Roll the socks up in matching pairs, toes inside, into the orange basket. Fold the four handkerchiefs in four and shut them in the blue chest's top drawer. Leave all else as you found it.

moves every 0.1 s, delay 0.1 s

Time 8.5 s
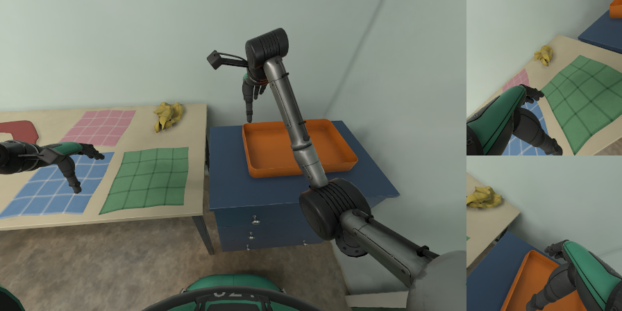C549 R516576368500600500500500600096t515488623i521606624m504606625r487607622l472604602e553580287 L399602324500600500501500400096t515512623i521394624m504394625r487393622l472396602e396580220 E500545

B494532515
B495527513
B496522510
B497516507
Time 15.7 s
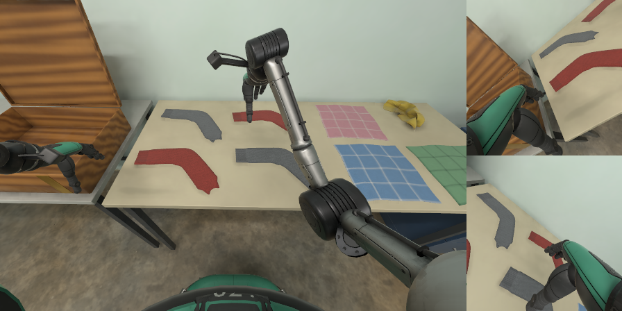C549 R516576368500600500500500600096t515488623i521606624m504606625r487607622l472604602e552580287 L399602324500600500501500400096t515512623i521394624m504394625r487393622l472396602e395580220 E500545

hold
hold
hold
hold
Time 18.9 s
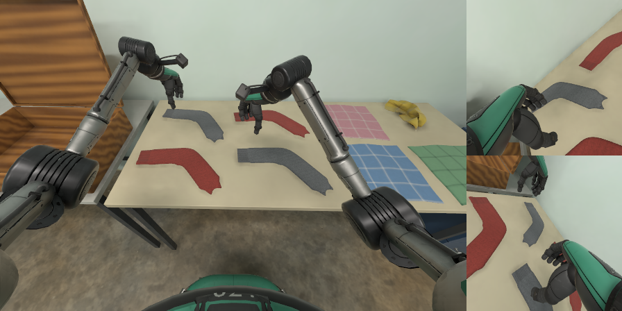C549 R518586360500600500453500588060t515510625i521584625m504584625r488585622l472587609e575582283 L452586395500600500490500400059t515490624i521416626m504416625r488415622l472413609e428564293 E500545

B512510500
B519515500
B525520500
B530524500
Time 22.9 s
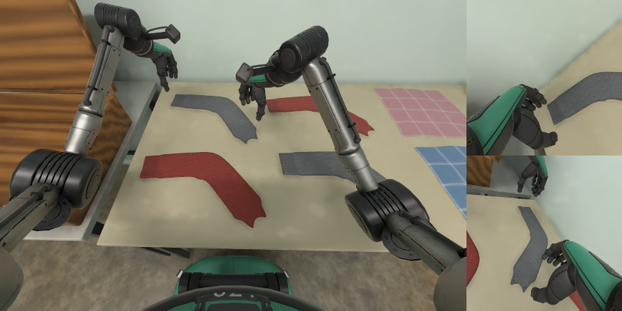C555 R518581350499600500453499588060t515510625i521584625m504584625r488585622l472587609e576582277 L452581384500600500491500400059t515490624i521416626m504416625r488415622l472413609e429569286 E500545

R497524505t500505500i500495500m500495500r500495500l500495500 L501524514t500495500i500504500m500505500r500505500l500505500
R496529505m500495500r500495500l500495500 L502528517t500495500m500505500r500505500l500505500
R496528505t500501500i500499500m500499500r500496500 L501526517t500496500i500504500m500504500r500504500
R497527504500500499500t500509499i500495500m500498500 L501527517t500492499i500504499
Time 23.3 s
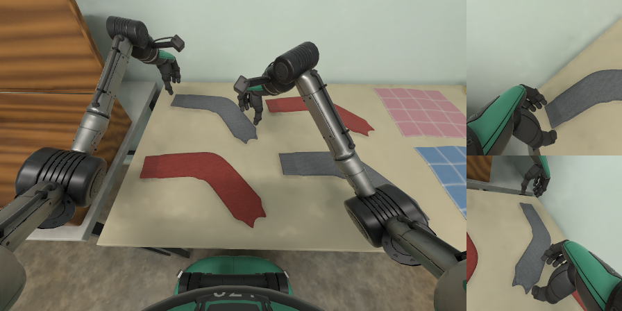C555 R517589351499600500453500588052t515513625i521580625m504580625r488581622l472582609e576584275 L452589388500600500490500400052t515487624i521419626m504420625r488419622l472418609e431569287 E500545

R497527504t500501500i500498500 L502527517t500499500i500502500
R496527505t500506500i500496500m500497500 L502527517
R496525505t500497500i500501500m500499500 L502525515
R498516503 L500516509
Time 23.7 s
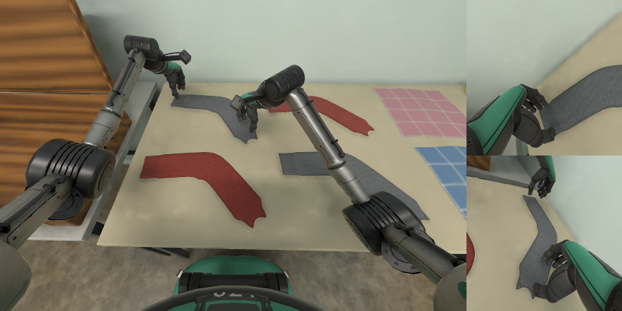C555 R515601353500600500453501588045t515517624i521577626m504578625r488579622l472581609e575587272 L453601396500600499490499400046t515483624i521422626m504422625r488421622l472419609e436566290 E500545

R499506500500499500500t500497500m500501500 L500506503
hold
hold
hold
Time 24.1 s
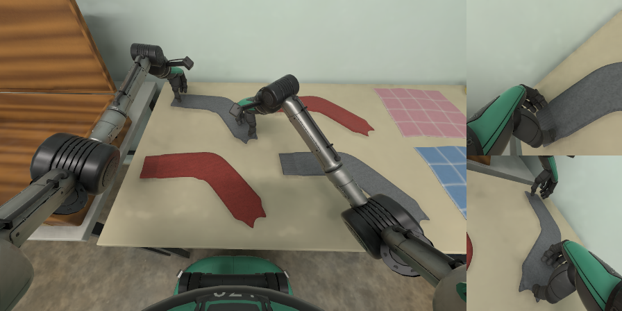C555 R514605354500600499452501588048t515515624i521578626m504578625r488579622l472581609e575588271 L453605398500600500490500400047t515484624i521422626m504422625r488421622l472419609e438565291 E500545

R500501500 L500501500
R500502500 L500502500
R500503500 L500503500
R500503500 L500503500500501500500
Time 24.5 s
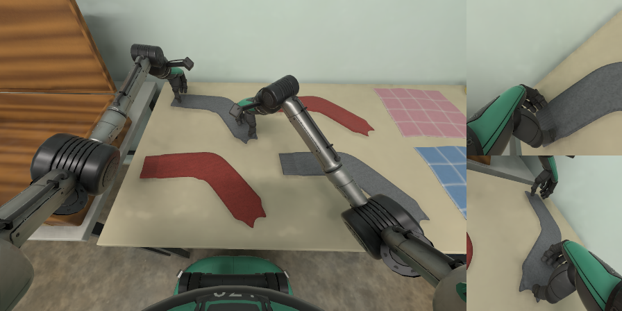C555 R514605354500600499452501588048t515515624i521578626m504579625r488579622l472581609e575588271 L453605398500600500490500400047t515484624i521422626m504422625r488421622l472419609e438565291 E500545

R500503500 L500502500
R500503499 L500502500
R500503499 L500502500
R500502500 L500503499
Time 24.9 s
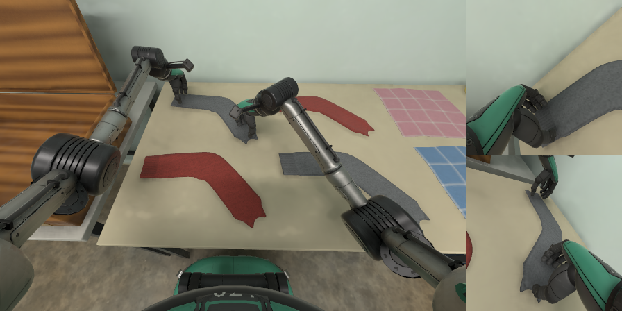C555 R514607354500600499452501588048t515515624i521578626m504579625r488579622l472581609e575588271 L453607398500600500490500401047t515484624i521422626m504422625r488421622l472419609e438565291 E500545

R500502500 L500503499
R500503500 L500503500
R500503499 L500503500
R500503499 L500502500
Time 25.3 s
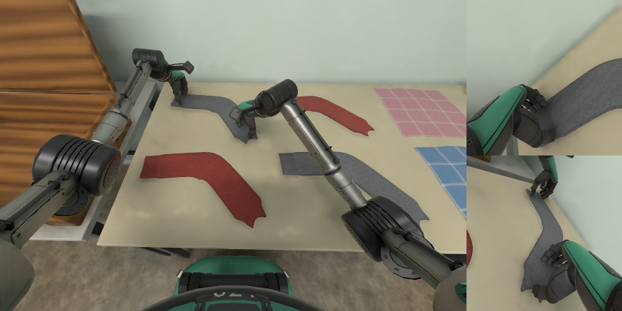C555 R514608354500600500452501588048t515515624i521578626m504579625r488579622l472581609e575588270 L453608398500600500490500401047t515484624i521422626m504422625r488421622l472419609e438565291 E500545

R500503500 L500502499
R500503500 L500503499
L500503500
R501503499 L500503501
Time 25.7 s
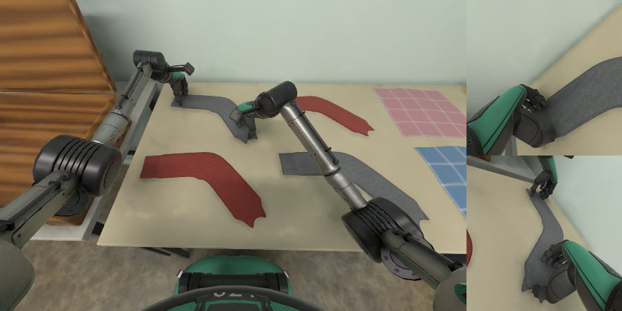C555 R514609354500600500452500588048t515515624i521578625m504578625r488579622l472581609e575588270 L453609398500600500490500401047t515484624i521422626m504422625r488421622l472419609e438566291 E500545

L500503500
R500503500 L500503500
hold
L500504500
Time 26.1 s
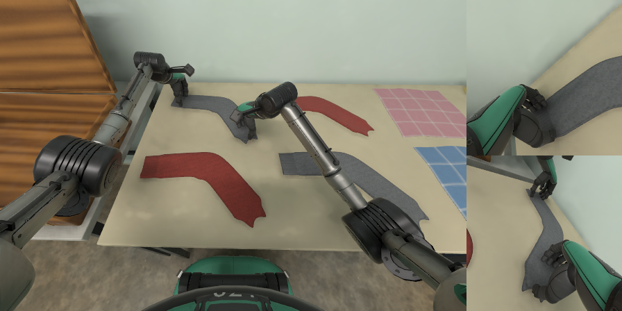C555 R514609354500600500452500588048t515515624i521579625m504579625r488579622l472581609e575589270 L453610398500600500490500401047t515484624i521422626m504422625r488421622l472419609e438566291 E500545

Li500499500
Lm500499500
Li500498500
Rm500499501
Rt500502500i500498500m500497500r500497500l500497500 Lt500498500i500501500m500501500r500502500l500503500
R500504500t500509499i500496500m500498500r500494500l500494500 Lt500493499i500504500r500506500l500507500
Rt501517497i500491499m500496499l500494500 Lt501484498i500508499m500504500r500506500
Rt502521496i500488498m500494499r500495500l500496500 Lt501479496i500511498m500506499r500505500l500504500
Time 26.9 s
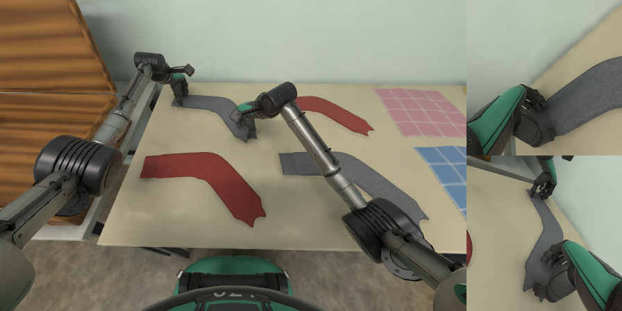C555 R514609354500600501452499588041t515521624i521577625m504577625r488575622l472577609e575589270 L453610399500600501490501401041t515480624i521424625m504423625r488425622l472424609e439566291 E500545

R501503499i500489498m500494499r500496500l500496500 L500504499t501483496i500511498m500506499r500505500l500504500
Rt500506499m500495500r500495500l500495500 L500504499t500492498i500507499m500506499r500505500l500505500
R501503500t499498501i500498500r500495500l500494500 Lt500502501i500502500m500503500r500505500l500506500
Rt499495502i500500501m500498501r500495500l500495500 L499504499t499505502i500500501m500502501r500505500l500505500
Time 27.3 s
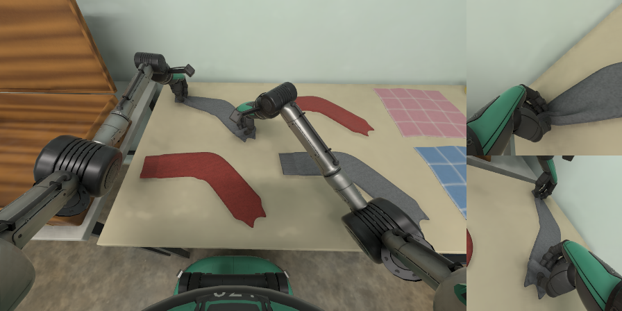C555 R514609354500600500452500588015t517538621i521566624m504570624r488570622l472572609e575589270 L453610398500600501490501401014t516462620i521435623m504430624r488431622l472429609e439566291 E500545

Rt499494502 Lt499506502i500499501
Rt499495502i500501501r500497500l500498500 Lt500505502i500498501l500502500
R501504500 Lt500504501r500502500
Rt500496501i500502501r500501500l500501500 Lt500504501i500497501m500499501r500499500l500499500
Rt500494501i500504501m500502501r500505500l500505500 Lt500507501i500495501m500498501r500495500l500495500
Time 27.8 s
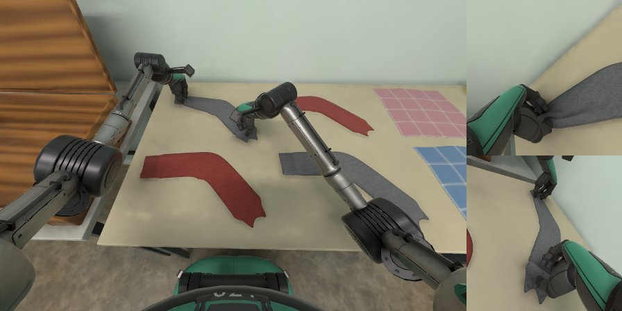C555 R514609354500600500452500588021t515531623i521565624m504569624r488564622l472566609e575589270 L453610399500600501489501401019t515469623i521436624m504432624r488436622l472434609e439566291 E500545

Rt500492501i500505501r500507500l500507500 Lt500508501i500494501m500497501r500493500l500493500
Rt500492501i500506501m500503501 Lt500507501i500494501r500494500
R500504500t500493501i500506501r500503500 Lt500506501i500494501m500497501
Rt500494501 Lt500505501m500497501
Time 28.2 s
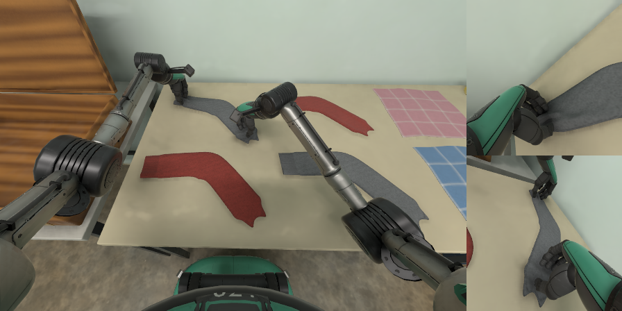C555 R514609354500600500452500588027t515527624i521567625m504569625r488570622l472572609e575589270 L453610399500600501489501401027t515474624i521432625m504431625r488430622l472428609e439566291 E500545

R500504501i501505501m500502501 Li500495501
Rt500500501i501501500m500499500r500498500l500498500 Lt500500501i500500501m500500501r500502500l500502500
Rt500506499i500498500r500494500l500494500 Lt500493499i500502500m500501500r500506500l500505500
Rt501512497i500495499m500498499r500494500 Lt501484496i500507498m500504499
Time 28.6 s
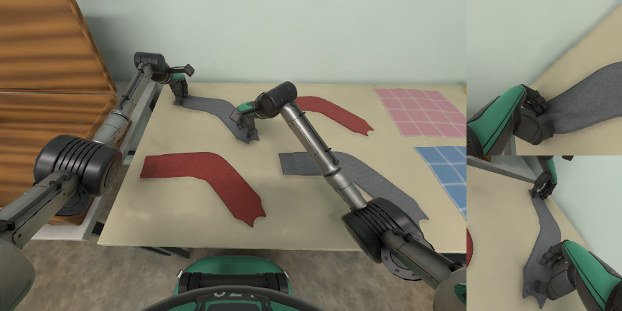C555 R514609354500600500452500588032t515523625i521570625m504570625r488571622l472573609e575589270 L453610399500600501490501401033t515477624i521429625m504430625r488429622l472427609e439566291 E500545

Rt501515496i500493499m500497499r500495500l501496500 Lt502480494i500510497m500506498r500505500l501504500
R500503500t501513497i500493499m500496500 L500504499t501484495i500509498
Rt501516495i499491498m500495499l500498500 L500504499t501486495i500508498m500505499l500502500
R501503499t502519492i499488496m500493498r500498500l500497500 Lt501487495i500509498m500505499r500502500l500503500
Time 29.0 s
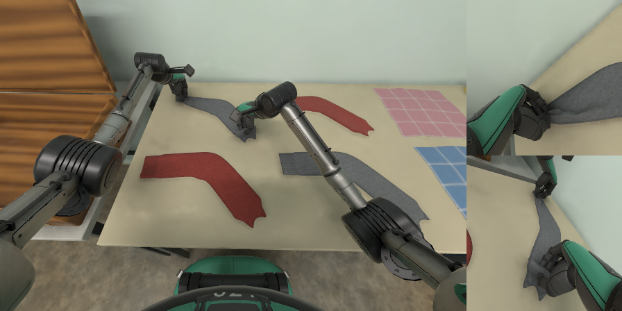C555 R514609354500600500452500588013t516537621i521564624m504567624r488564622l473567609e575589270 L453610398500600501490501401007t517458620i521438623m504435623r488435622l473433609e439566291 E500545

R501503500t502516493i500489496m500493498r500497500l500496500 Lt501488495i500509498m500505499r500503500
Rt501509497i500492498m500496500r500497500 Lt501490496r500503500l500503500
R500503500t500505499i500493499r500497500l500497500 L500504499t501493498i499507498m500503500r500503500l500503500
R500504500t500501500i500495499r500497500 L500505499t500498500i499505499m500502501r500503500l500503500
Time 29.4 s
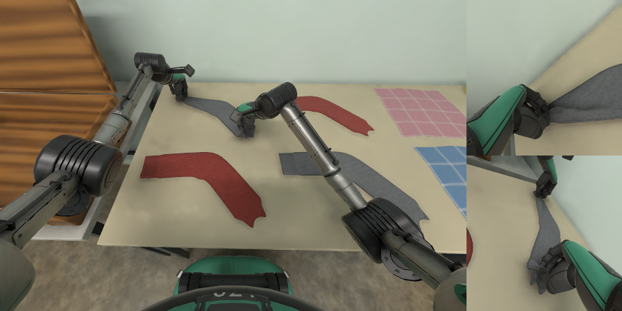C555 R514609354500600500452500588000t517546619i521560624m504561623r488561622l472563609e575589270 L453610399500600501490501401000t517455619i521440624m504439623r488439622l472437609e439566291 E500545

Rt499498502i500496500m500499501r500497500l500497500 Lt499502501i500503500m500501501l500503500
R500504500t499497502i500497500 Lt499502501r500502500
Rt499497502i500498500r500498500l500498500 Lr500502500l500502500
Rt500501500i500497499m500499500r500498500l500498500 Lt500498500i500503499m500501500
Rt501506498i500495499m500498500r500498500 Lt501489496i500507498m500503499
Rt501509496i499493498m500497499 Lt502480490i499513495m500506498
Rt502519491i499488496m500494498r500499500l500499500 Lt504471483i499518492m500509496
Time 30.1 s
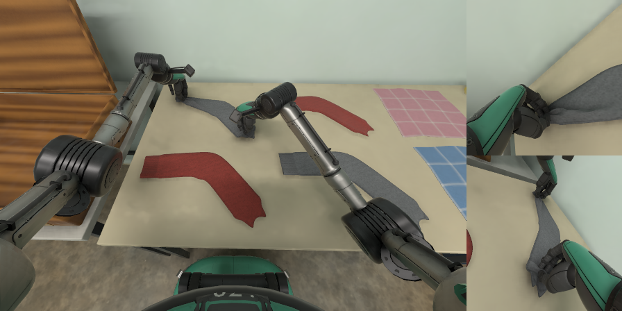C555 R514609354500600500452500588000t516543622i521558624m504559624r488556622l472558609e575589270 L453610399500600501490501401000t516456621i521441624m504441624r488443622l472441609e439566291 E500545

R501504500t504527485i499483493m500492497r500499500 L499505499t504470482i499520492m500509496r500501500l500501500
Rt505531481i499480491m501491496l500499500 Lt505470481m501509496
Rt505532480i499478490m501491496r500498500l500499500 Lt505470481i499522491m501509496r500502500l500502500
R500504500m501491496l500498500 Lt505469480m501510496r500502500l500502500
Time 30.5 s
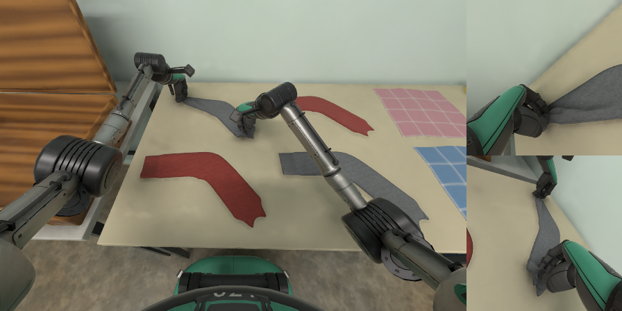C555 R514609354500600500452500588000t516545621i521558624m504556623r488555622l472557609e575589270 L453610399500600501490501401000t516455621i521441624m504443623r488443622l472442609e439566291 E500545

Rt505530481 Li498523490r500502500
Lt504468480m500510496r500502500l500502500
Ri498477489r500499500
Ri498476489m500490496l500499500
R500502501 L500504500t504467480i497524490m501510496r500501500
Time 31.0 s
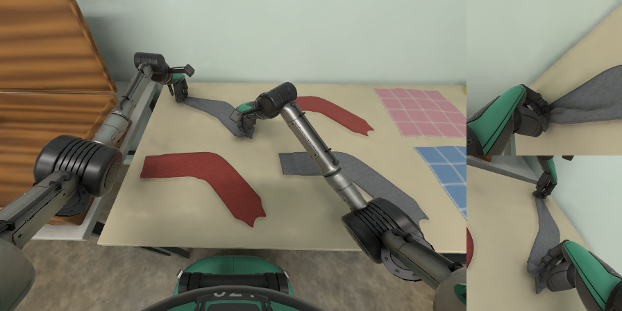C555 R514609354500600500452500588000t515548620i521558625m504556623r488554622l472555609e575589270 L453610399500600501490501401000t517454621i523442625m504445624r488446622l472444609e439566291 E500545

R500498501 L500500500i497524489l501501500
R500494501t506530481r500499500 L500496500t504467479m501510495r500501500
R500491501l501499500 L499493500t505466478i498526488m501511495r500502500l500502500
R500489500t506530481i497475489 L499490500
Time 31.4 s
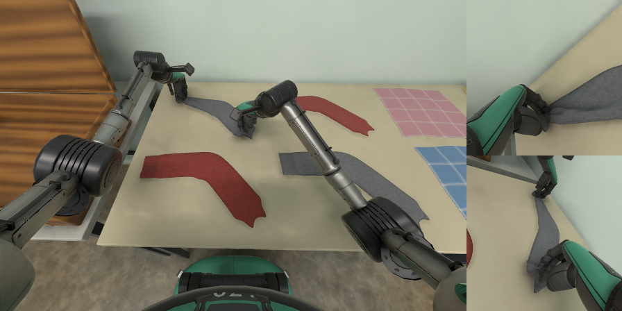C555 R514608354500600500452500588000t515548620i522558625m503555624r488553622l472554609e575588270 L453609398500600500490500401000t517454621i521441625m504445624r488447622l472445609e438566291 E500545

R500489499t506530480m501490495r500499500 L500489499
R500491499m501489495 L500491499
R500496500t506530480i497475488r500499500l500499500 L500496500m500511494
hold
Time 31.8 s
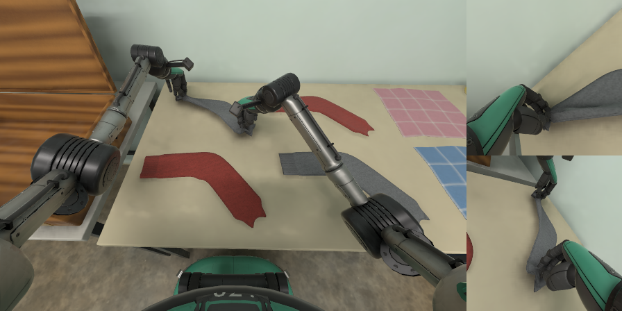C555 R515604354500600500452501588000t515549620i523558626m503555624r488552622l473553609e575587272 L453605398500600500490500401000t518452621i523441626m505446625r488449622l472447609e438565291 E500545

Rt506531480i497474488r500499499 L500500500
hold
Rr500499500
Rm502489495
R500498500 L500498500
R499489501l500499500 L500488499
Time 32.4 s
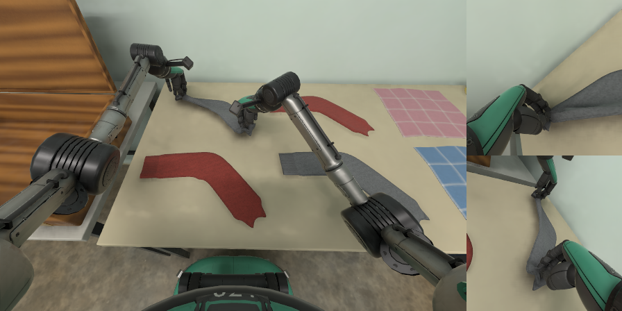C555 R514603354500600500452501588000t515549620i522558626m503555624r488550622l473553609e575587272 L453605398500600500490500401000t518451621i523441626m505446625r488449622l472447609e438565291 E500545

R498480501i497474487 L501478498
R498475501 L501473498
R498475502 L501474498
R498476502 L501474499
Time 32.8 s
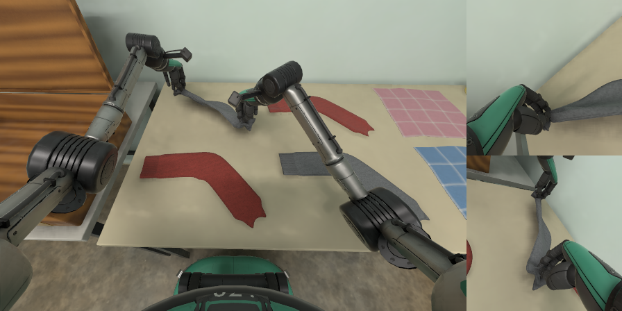C555 R514597354500600500452501588000t515549621i522558626m504555625r488550622l473552609e574585275 L453597398500600500490500401000t518451621i523441626m505446625r488449622l472447609e437564292 E500545

R501477502 L503474498
R513479499500499501500 L512478493500498500500
R524482495500497501500 L521482488500497500500
R531484493500496500500 L525485486500497500500e499502498
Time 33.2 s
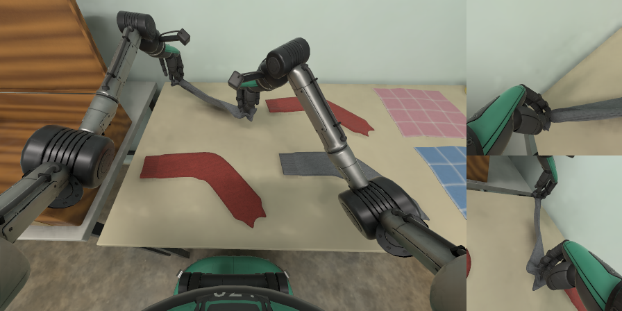C555 R516587355500600500452500587000t515549621i522558626m504555625r488550622l473552609e574582278 L455587396500600500491500400000t518451621i523441626m505446625r488449622l472447609e437562292 E500545

R531484493500496500500 L525484486500497500500e497499499
R530485494500497500500 L524484486500496500500
R530485494499497500500 L525485486499496500500
R531484494499496500500 L525485487499497500500e502496503
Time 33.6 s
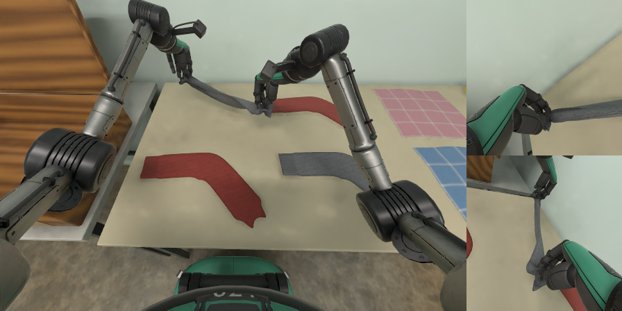C555 R528581352500600500447500585000t515549621i522558626m504555625r488550622l473552609e582581276 L466581391500600501496501400000t518451621i523441626m505446625r488449622l472447609e437563292 E500545

R531484494500496500500 L525484487500497500500e500494503
R531484493500496500500 L524485486500496500500e501493503
R528485494500497500500 L522486487e501491504
R517491496 L513491492499498500500t503469479e499493503
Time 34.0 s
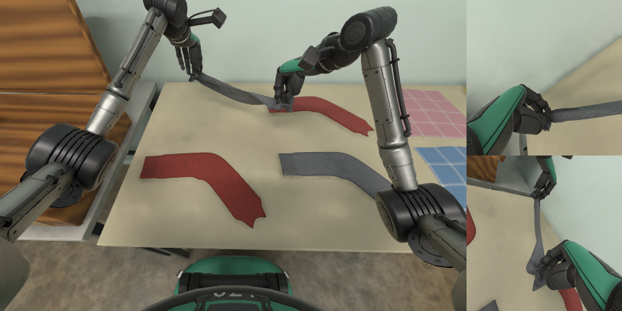C555 R541574350500600500442500582000t515549621i522558626m504555625r488550622l473552609e589579275 L476574385500600501501501400000t518451621i523441626m505446625r488449622l472447609e438561293 E500545

R505497499
hold
hold
hold
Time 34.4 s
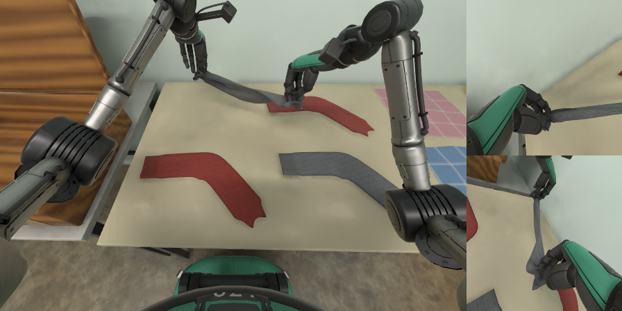C555 R546572349500600500441500581000t515549620i523558626m504555625r488550622l473552609e591578274 L480572383500600500503500400000t518451621i523441626m505446625r488449622l472447609e438559294 E500545

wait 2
R500500500
hold
L500499499
hold
